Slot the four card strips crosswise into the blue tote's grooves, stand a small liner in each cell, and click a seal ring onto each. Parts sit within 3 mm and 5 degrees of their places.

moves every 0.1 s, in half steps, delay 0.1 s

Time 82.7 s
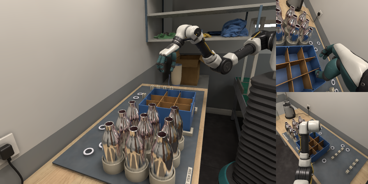C521 R536553470492600497407491463046t515516624i524577625m506577625r490540566l478540559e622556494

R500514500
R502506501500502500500
hold
hold
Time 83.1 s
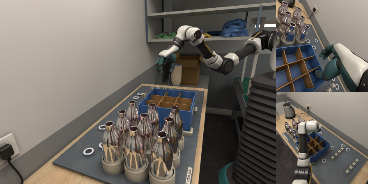C521 R535555469492600498405492470046t515516624i524577625m506577625r490540566l478540559e623557493

hold
B501501499
B503505497
R504496498 B506510494
B510516491
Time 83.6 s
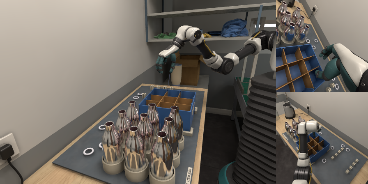C521 R535555470492600498405492471046t515516624i524577625m506577625r490540566l478540559e623557492

B514522488
B517527486
B520532483
B523536480
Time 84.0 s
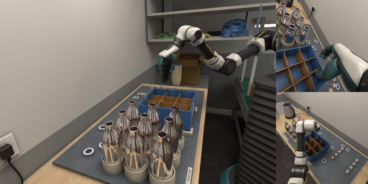C521 R534555465492600498404492474046t515516624i524577625m506577625r490540566l478540559e623556485

B526540477
B529545475
B531548473
B533552471
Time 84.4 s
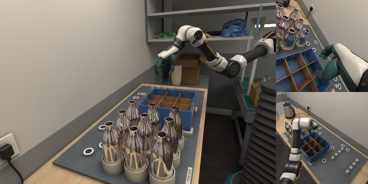C521 R532555458492600499402492480046t515516624i524577625m506577625r490540566l478540559e622556471

B535554469
B537557468
B539559467
B540561466
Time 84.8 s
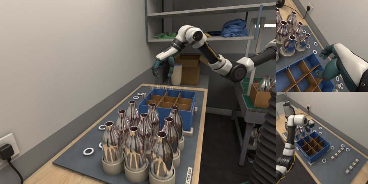C521 R528555447492600500401492489046t515516624i524577625m506577625r490540566l478540559e618556453

B540562465
B541563465
B541562465
B541561465
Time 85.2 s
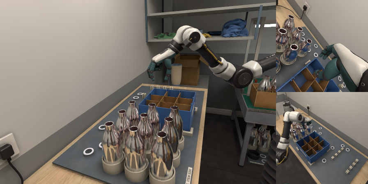C521 R522555436492600500400492499046t515516624i524577625m506577625r490540566l478540559e613556432

B540562465
B539560466
B538559467
B537557468
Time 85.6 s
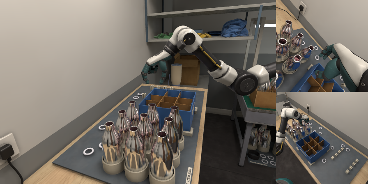C521 R515555425492600501401492510046t515516624i524577625m506577625r490540566l478540559e605557413

B535554470
B533551472
B530547474
B528543475
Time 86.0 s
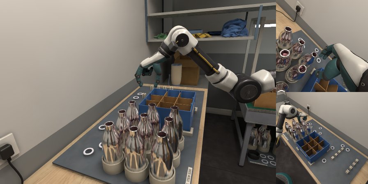C521 R507555416492600502402492518046t515516624i524577625m506577625r490540566l478540559e596557396

B525539478
B522534481
B519530483
B516525486
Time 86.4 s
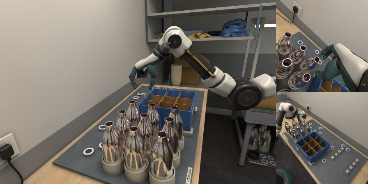C521 R502555410492600503404492525046t515516624i524577625m506577625r490540566l478540559e589557384

B513521489
B509515492
B505509495
hold
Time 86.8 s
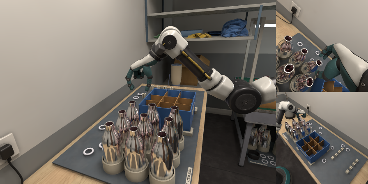C521 R498555407492600503404492528046t515516624i524577625m506577625r490540566l478540559e585557378

hold
hold
hold
hold
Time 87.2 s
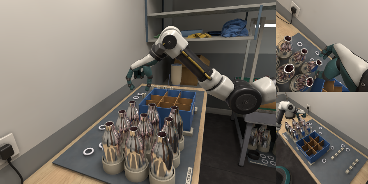C521 R499555408492600503405492529046t515516624i524577625m506577625r490540566l478540559e585557377

hold
hold
hold
hold
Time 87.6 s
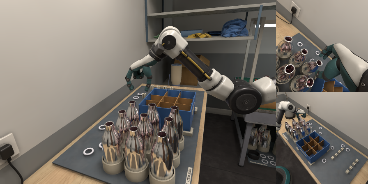C521 R498555407492600503405492529046t515516624i524577625m506577625r490540566l478540559e584557377

hold
hold
R499486502502504501500
R493480507501508503500
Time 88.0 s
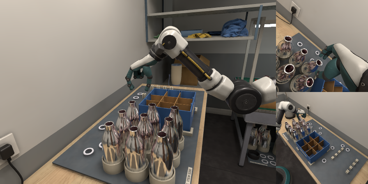C521 R499555407492600503405492529046t515516624i524577625m506577625r490540566l478540559e584557377

R483496520503518507500
R473526531504526509500
R469550537504532512500
R467560536506532513500
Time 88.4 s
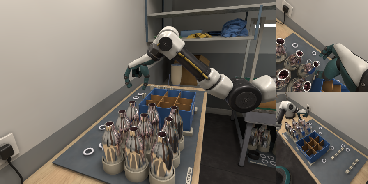C521 R495555411489599505408488539046t515516624i524577625m506577625r490540566l478540559e584555377

R477560525505524510500
R487548513504514505500
R498526503
R503508499
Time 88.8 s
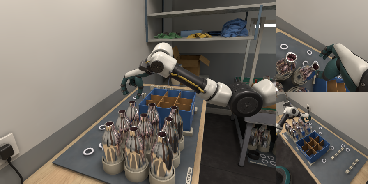C521 R490567417484598510417482552046t515516624i524577625m506577625r490540566l478540559e585559376

hold
hold
hold
R501514498
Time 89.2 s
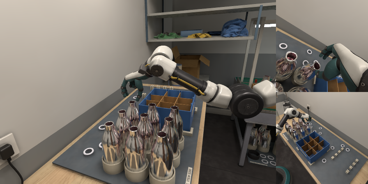C521 R490568417484598510417481553046t515516624i524577625m506577625r490540566l478540559e586560376

R501532498
R501542498
R501536498
R502520497
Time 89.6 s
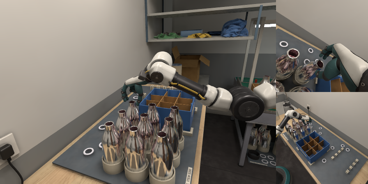C521 R489575418485598510417481553046t515516624i524577625m506577625r490540566l478540559e587563376

hold
R502496497
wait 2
Rt500505500i500495500m500495500
hold
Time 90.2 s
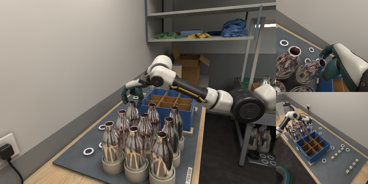C521 R490577417484598510417481553046t515516624i524577625m506577625r490540566l478540559e588564376

Ri500495500m500495500
Rt500504500i500495500m500495500
Ri500495500m500495500
Rt500503500i500495500m500495500
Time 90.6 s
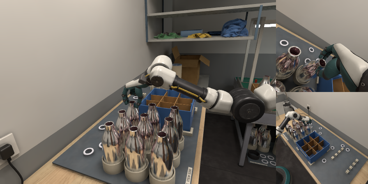C521 R490577417484598510417481553035t515521624i524571625m506571625r490540566l478540559e588564376

Rt500504500i500495500m500495500
Rt500499500i500495500m501500500
Rt501504499i499499499m500498499
Rt501512498i499497499m500495498r500500498l501500499
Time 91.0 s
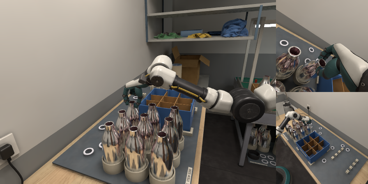C521 R490577417484598510417481553030t515521625i524566626m506567626r490540566l478540559e588564376

Rt502515497i499496499m500494498r500500497l501500497
Ri499494499r500500497
R504486498t501513497i499493498m500493497r500500497l501500498
R504470498r500500497l501501498
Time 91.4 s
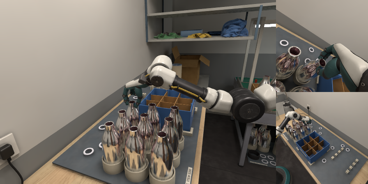C521 R490577417484598510417481553028t515524624i524566626m507567625r490540563l479540557e588564376

R502448497m499493498l500500498
R502430497r500500497l500500498
R504418500t501514497m500493498l500500498
R510408511t501516496i499493498m500492497r500501497l500501498
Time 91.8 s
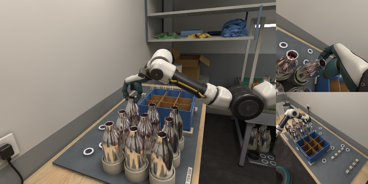C521 R490570417484598510417481553027t515523624i524565625m506567625r490540560l479540554e586561376

R519404529t501518496i499492498m500491497l500501498
R533406552t501519495
R544416573r500501499l500501499
R552428585l500501499
